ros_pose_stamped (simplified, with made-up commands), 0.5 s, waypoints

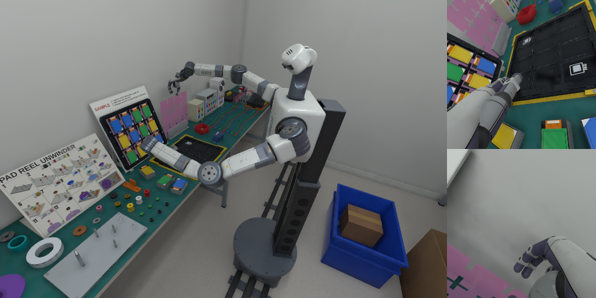R 762 -499 320, 11 -4 -99, 93 -35 12, 32, tips 15 24 124, 23 70 125, 6 70 126, -10 40 66, -21 39 60. L 665 76 125, 0 0 -100, -16 99 0, 30, tips 56 -104 74, 27 -144 97, 4 -154 102, -18 -145 97, -40 -124 84. Base. Camera 288 942 854, 5 -83 -55, -99 -11 6
right_pose: {position: {x: 0.7624, y: -0.4993, z: 0.3198}, orientation: {x: 0.821, y: 0.568, z: 0.034, w: 0.047}}
right_gripper: {position: 0.0315}
right_thumb: {thumb_x: 0.0151, thumb_y: 0.0236, thumb_z: 0.1241}
right_index: {index_x: 0.0233, index_y: 0.0702, index_z: 0.1254}
right_middle: {middle_x: 0.0064, middle_y: 0.0701, middle_z: 0.1255}
right_ring: {ring_x: -0.0101, ring_y: 0.0401, ring_z: 0.0664}
right_little: {little_x: -0.0208, little_y: 0.0392, little_z: 0.0596}
left_pose: {position: {x: 0.6646, y: 0.0761, z: 0.1250}, orientation: {x: -0.081, y: 0.997, z: 0.002, w: 0.002}}
left_gripper: {position: 0.0297}
left_thumb: {thumb_x: 0.0557, thumb_y: -0.1040, thumb_z: 0.0743}
left_index: {index_x: 0.0270, index_y: -0.1438, index_z: 0.0967}
left_middle: {middle_x: 0.0039, middle_y: -0.1536, middle_z: 0.1016}
left_ring: {ring_x: -0.0175, ring_y: -0.1450, ring_z: 0.0973}
left_little: {little_x: -0.0400, little_y: -0.1244, little_z: 0.0836}
base: {forward: 0.0000, left: 0.0000, turn_left: 0.000}

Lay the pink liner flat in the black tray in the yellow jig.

right_pose: {position: {x: 0.7658, y: -0.5073, z: 0.3198}, orientation: {x: 0.822, y: 0.567, z: 0.034, w: 0.050}}
right_gripper: {position: 0.0317}
right_thumb: {thumb_x: 0.0153, thumb_y: 0.0235, thumb_z: 0.1241}
right_index: {index_x: 0.0233, index_y: 0.0701, index_z: 0.1254}
right_middle: {middle_x: 0.0064, middle_y: 0.0700, middle_z: 0.1256}
right_ring: {ring_x: -0.0101, ring_y: 0.0401, ring_z: 0.0667}
right_little: {little_x: -0.0207, little_y: 0.0392, little_z: 0.0589}
left_pose: {position: {x: 0.6646, y: 0.0762, z: 0.1249}, orientation: {x: -0.081, y: 0.997, z: 0.002, w: 0.002}}
left_thumb: {thumb_x: 0.0555, thumb_y: -0.1036, thumb_z: 0.0742}
left_middle: {middle_x: 0.0039, middle_y: -0.1538, middle_z: 0.1014}
left_ring: {ring_x: -0.0174, ring_y: -0.1441, ring_z: 0.0979}
left_little: {little_x: -0.0400, little_y: -0.1247, little_z: 0.0836}
